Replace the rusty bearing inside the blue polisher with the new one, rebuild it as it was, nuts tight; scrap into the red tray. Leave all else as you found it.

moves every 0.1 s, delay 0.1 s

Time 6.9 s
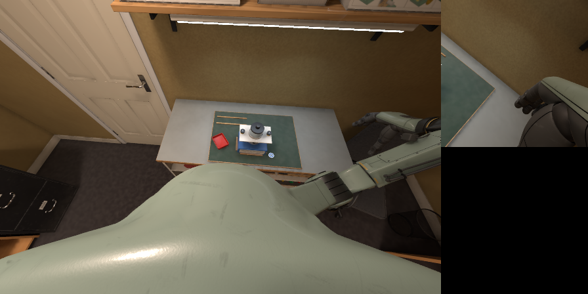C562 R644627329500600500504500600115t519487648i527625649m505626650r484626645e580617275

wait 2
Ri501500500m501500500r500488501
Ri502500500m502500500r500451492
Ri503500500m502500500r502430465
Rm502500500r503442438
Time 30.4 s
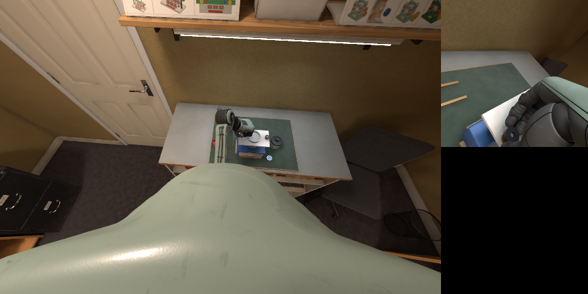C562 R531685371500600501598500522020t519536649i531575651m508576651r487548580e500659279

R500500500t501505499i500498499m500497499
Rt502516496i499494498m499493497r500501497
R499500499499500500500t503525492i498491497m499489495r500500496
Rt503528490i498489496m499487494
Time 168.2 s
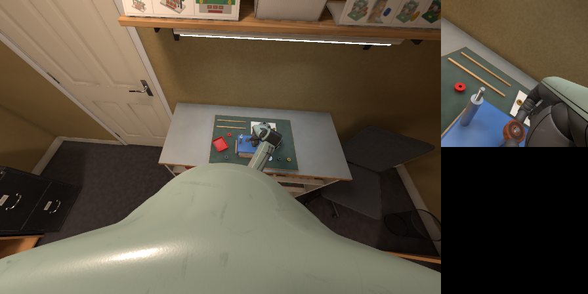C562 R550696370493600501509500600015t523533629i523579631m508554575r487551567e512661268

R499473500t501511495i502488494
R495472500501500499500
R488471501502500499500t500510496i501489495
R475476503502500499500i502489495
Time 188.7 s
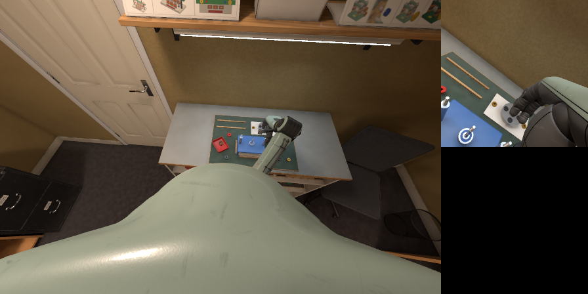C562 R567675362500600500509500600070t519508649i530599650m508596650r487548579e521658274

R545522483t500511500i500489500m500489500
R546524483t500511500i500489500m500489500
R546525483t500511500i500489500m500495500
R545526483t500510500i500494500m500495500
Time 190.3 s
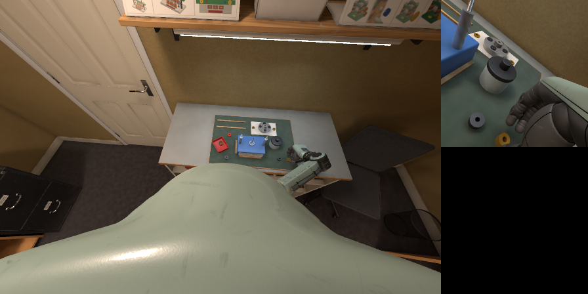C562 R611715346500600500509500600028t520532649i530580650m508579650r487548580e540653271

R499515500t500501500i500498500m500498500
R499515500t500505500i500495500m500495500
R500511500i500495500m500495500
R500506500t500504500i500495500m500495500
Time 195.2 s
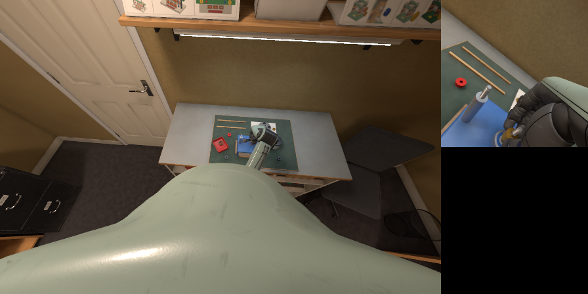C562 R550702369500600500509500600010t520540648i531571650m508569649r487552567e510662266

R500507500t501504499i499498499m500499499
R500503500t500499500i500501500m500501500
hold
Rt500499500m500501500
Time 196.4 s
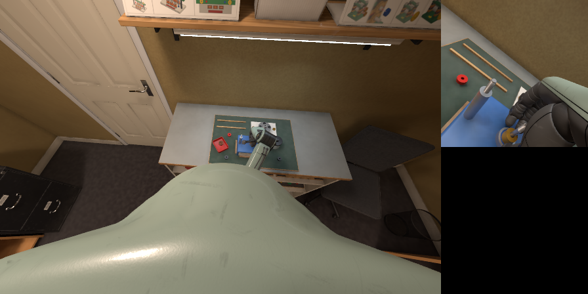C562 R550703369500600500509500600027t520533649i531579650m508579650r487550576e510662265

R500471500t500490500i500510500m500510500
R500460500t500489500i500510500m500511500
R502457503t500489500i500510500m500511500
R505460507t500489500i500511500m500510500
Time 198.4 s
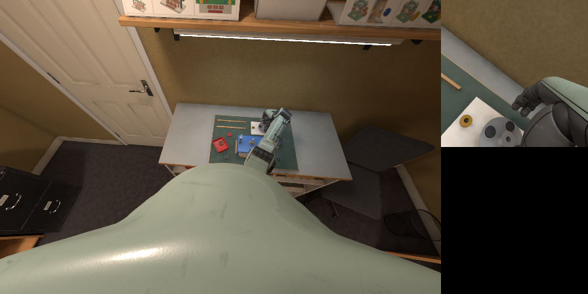C562 R578712409500600500509500600101t519496649i531617650m508616650r487548579e537635307

hold
hold
R500500500
hold
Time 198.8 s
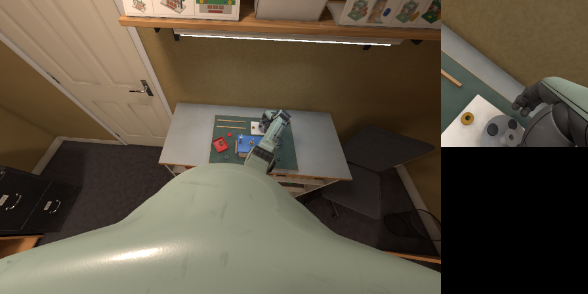C562 R579713409500600501509499600101t519496649i531617650m508616650r487548579e537635307

R501507501
R502514501t500501500i499499500m500498500
R501515500t500505500i499496500m500495500
R501512500t500508500i500492500m500492500
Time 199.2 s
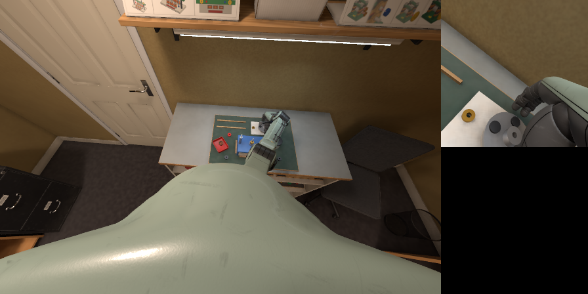C562 R579718409500600501509499600097t519498649i530615650m508614650r487548579e538633309

R500507500t500510500i500490500m500490500
Rt500510500i500490500m500489500
Rt500498500i500490500m500499500
Rt500509501i500498501m500497500r500500499
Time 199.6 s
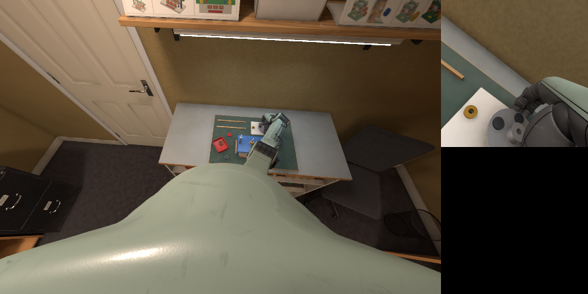C562 R579720409500600501509499600084t519503649i531605650m508607650r487548579e539631310

R500500500t501522500i499494500m500492499r500500497
Rt502533498i499490500m500487498r500500496
R500499500i499488500m500486498
R500491500i499486500m500484498r500500497
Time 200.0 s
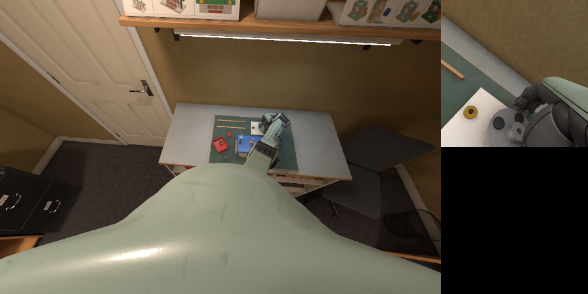C562 R579719409500600501509499600081t520506649i531606650m508607650r487548576e539631310

R499482499r500500497
R496477495r500500497
R493475490r500501497
R491475488
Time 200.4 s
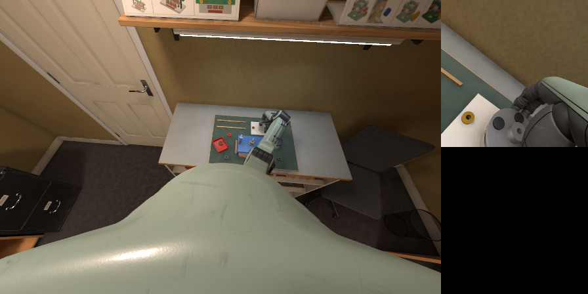C562 R577711407500600501509499600081t520506649i532606650m508607650r487549572e535639304

R490475487r500501497
R487475483
R484475478r500501498
R481474474
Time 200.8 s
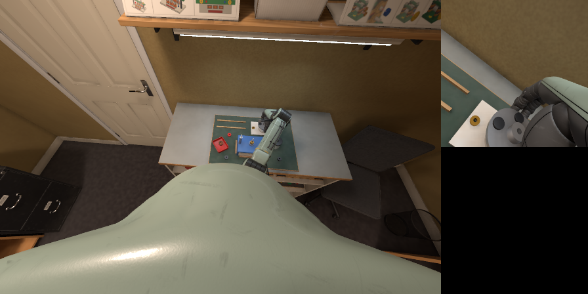C562 R572700399501600501509498600081t520506649i532606650m508607650r487550569e528647295

R478472471r500502499
R476471469
R474471466
R473472464
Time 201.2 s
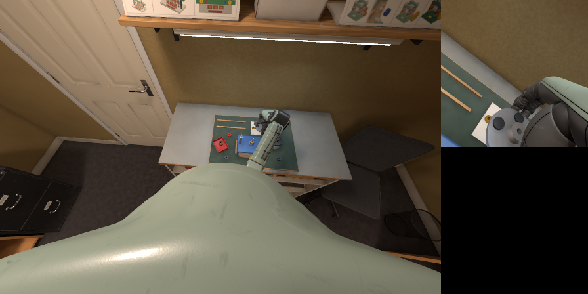C562 R562687386501600502509498600081t520506649i532606650m508607650r487552568e521655284

R473478464
R475488466
R481505474
R487518483
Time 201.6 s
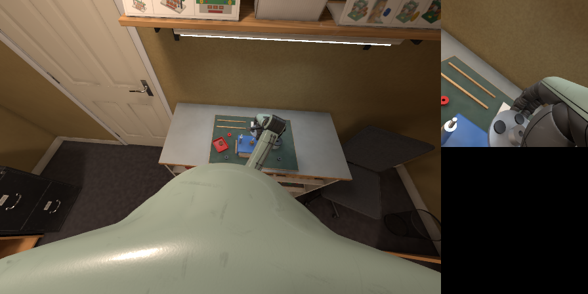C562 R552682372501600502509498600078t520508649i531604650m508606650r487552568e514660272

R493523491
R497520497
R499511499
hold
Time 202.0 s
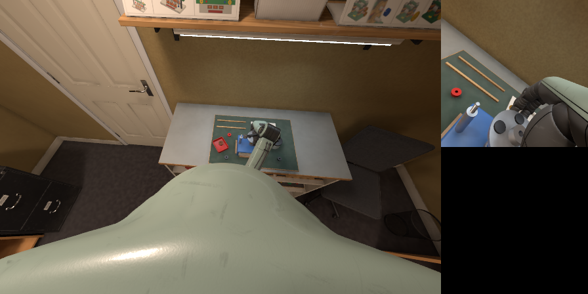C562 R549690369500600501509499600078t520508649i531604650m508606650r487552568e511661268

hold
R500500500
R498504500
R496508500
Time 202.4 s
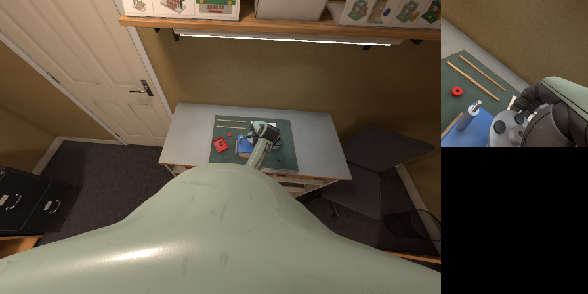C562 R549691369500600501509499600078t520508649i531604650m508606650r487552568e511662267

R497510499
R499509499
hold
R500501500
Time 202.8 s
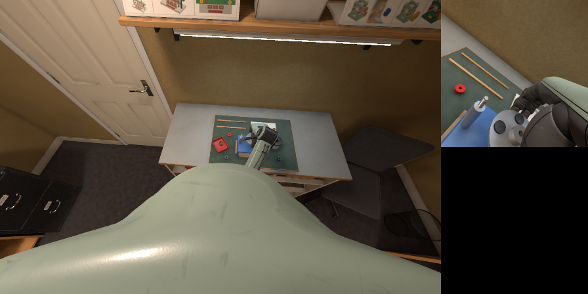C562 R548695369500600501509499600078t520508649i531604650m508606650r487552568e510662266

hold
hold
R500507500t500527498i498488500m501484498
R500514500
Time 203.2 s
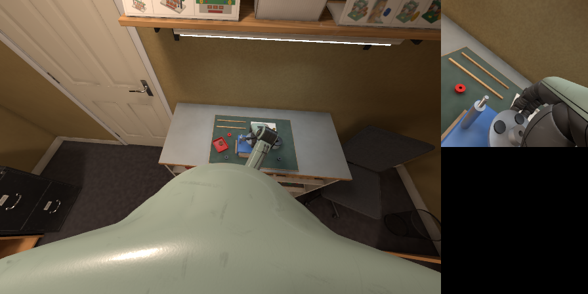C562 R548696369500600501509499600078t520508649i531604650m508606650r487552568e510662266

R500515499
R500516499t500521499i498492500m500489499
R501509500t500507500i499497500m500496500
R501503500t500499500i501500500m500499500
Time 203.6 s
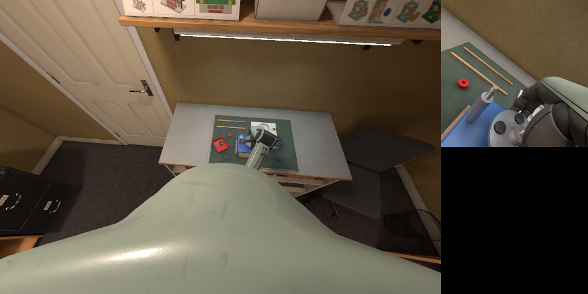C562 R548702369500600501509499600079t520507649i531604651m508607650r487552568e509662264

Ri500501500m500501500
R500499499t500499500
Ri499501500m500501500
Rt500497500i500503500m500502500
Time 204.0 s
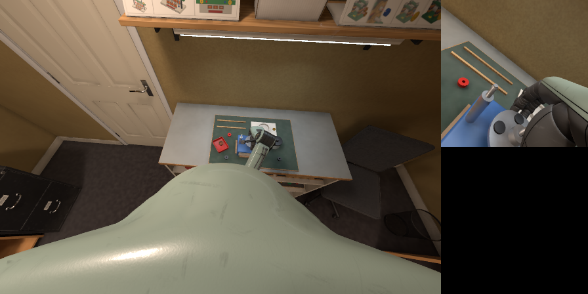C562 R548702369500600501509499600083t520505649i531606651m508608650r487552568e509662265

Rt499493500i500507500m500506500r500499503
Rt499492500i500509500m500507500r500499506
Rt500495500i499506500r500499506
Rm500502500r500499506
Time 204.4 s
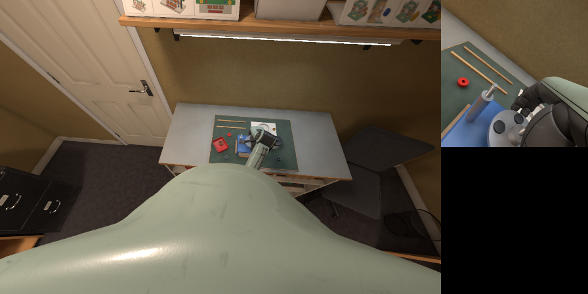C562 R548702369500600501509499600099t519497649i531615651m508615650r487551573e509662265

R500494500r500498505
R500485500i500502500m500499500r500498505
R500474500t500504500i500498500m500496500
R499464500t500507500i500494500m500492500
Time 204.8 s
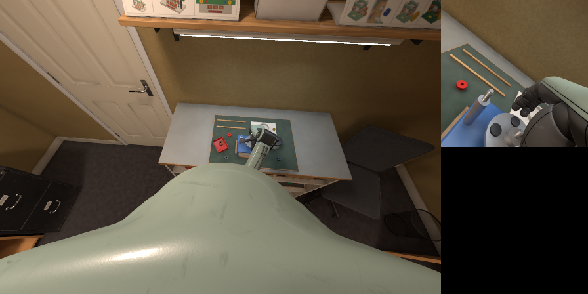C562 R548696369500600501509499600098t520498649i530616651m508614650r487548579e510662266

R494460504500495500500t499510500i500491500m500490500
R488460508500489500500t499510500i500491499m500490500
R477467515499486500500t500510500i500491500m500490500
R466477523499485501500t500509500i500491500m500489500
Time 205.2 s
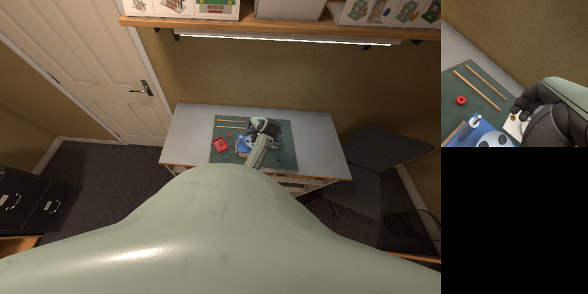C562 R543679373501600501496499600073t519510649i530604650m508601650r487548580e513660274

R458488527499484501500t500509500i500491500m500489500
R455496528500484500500t500509500i500490500m500489500
R456504528500484500500t500509500i500489500m500489500
R459512527500484501500t500509500i500489500m500495500
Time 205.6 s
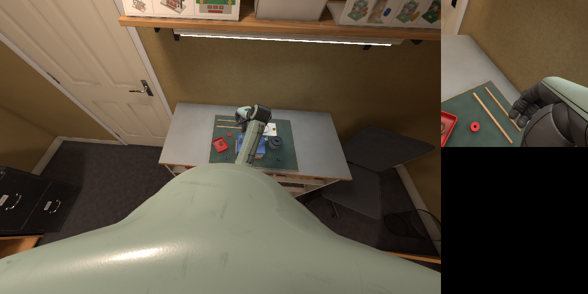C562 R524677385501600500472500596049t519521649i530591650m508587650r487548580e512657284

R468525523500485501500t500510500i500494500m500495500
R477537519501485501500t500504500i500494500m500496500
R487546514501485501500t500504500
R495551509501485500500t500505499i500495499m500497499r500500499
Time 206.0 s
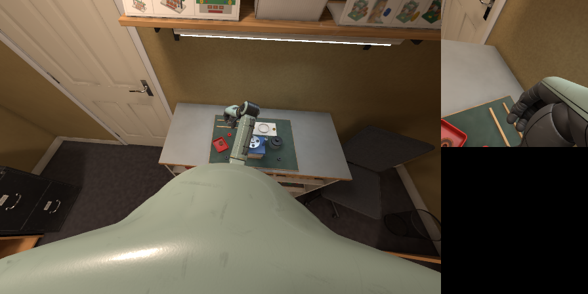C562 R513692393500600500450500587033t519529649i530582650m508581650r487548580e511654289

R501551505501485500500t500502500i500499500m500500499r499500500
R505549503501486500500m500501500r500500501
R506539501501489500500t500499500r500500501
R506526500501493500500
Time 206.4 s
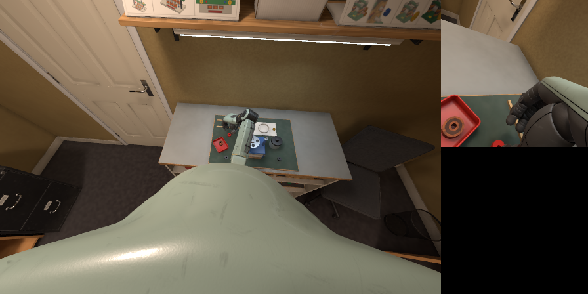C562 R514712395500600500433500574031t519531649i530581650m508581650r487548580e513652294

R504514500500496500500
hold
hold
R500500499
